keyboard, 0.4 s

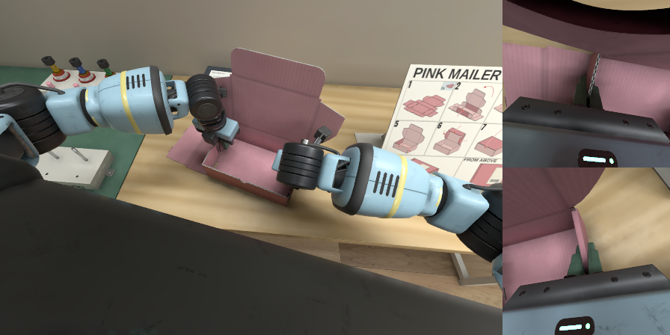R 128 482 294, 22 85 48, 91 1 -42, 9. L -82 505 398, 9 98 17, 89 0 -45, 2. Base. Head 16 58. Camera 526, 0 85 53, 100 0 0

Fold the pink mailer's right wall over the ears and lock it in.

R> d3 f24 s2 z15 L> x2
